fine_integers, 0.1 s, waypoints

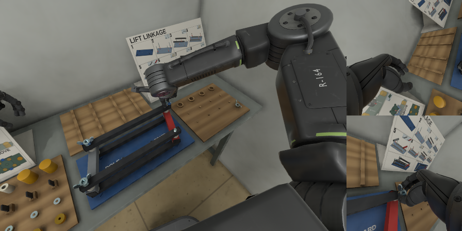R 529 -140 121, 0 2 -100, 87 -50 -1, 12, tips 10 27 104, 20 50 105, 5 53 105, -8 36 47, -18 35 43. L 515 290 222, 0 -1 -100, -95 32 0, 27, tips 12 -19 104, 20 -59 106, 5 -60 106, -8 -34 55, -18 -33 50. Base. Head -20 50. Camera 126 -26 540, 60 -22 -77, -34 -94 0
52892,-13979,12053,-27063,-15663,-130,1235,1005,2661,10411,1993,4969,10503,495,5341,10475,-825,3580,4685,-1833,3494,4273,51521,28981,22248,18218,-25522,63,2738,1245,-1944,10415,2024,-5925,10564,537,-5960,10569,-798,-3365,5545,-1828,-3309,4976,0,0,0,-3521,8692

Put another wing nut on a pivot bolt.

53011,-14236,12053,-29866,-9739,-124,144,1381,4038,10015,1919,4401,10322,499,4683,10243,-832,3596,4662,-1779,3420,4362,51528,28962,22261,18350,-25464,83,2813,1252,-1908,10417,2019,-5877,10560,534,-5913,10562,-802,-3405,5461,-1781,-3287,4930,-3,-4,1,-3512,8690
